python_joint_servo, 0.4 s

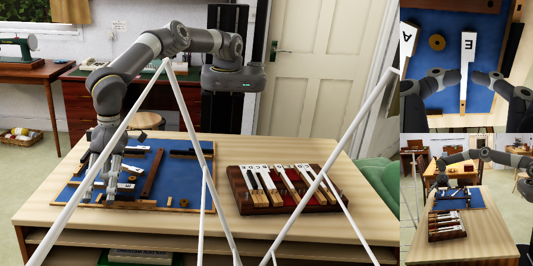R joints 36 74 33 37 -56 85 -41, 762 -338 43, 5 0 -100, 100 -1 5, 14, tips 0 -20 158, 30 125 157, 0 17 160, -30 125 157. Torso joints 787. Base. Camera 1553 -66 570, -91 -3 -42, -4 100 3
arm.servo_j([0.629, 1.300, 0.569, 0.642, -0.981, 1.477, -0.712])
arm.gripper.move(0.014)
arm.move_thumb(0.000, -0.020, 0.158)
arm.move_index(0.030, 0.125, 0.157)
arm.move_middle(0.000, 0.017, 0.160)
arm.move_ring(-0.030, 0.125, 0.157)
torso.move(0.787)
base.move(0.000, 0.000, 0.000)

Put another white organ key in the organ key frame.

arm.servo_j([0.630, 1.318, 0.567, 0.646, -0.976, 1.449, -0.699])
arm.move_index(0.030, 0.125, 0.156)
arm.move_ring(-0.030, 0.125, 0.156)
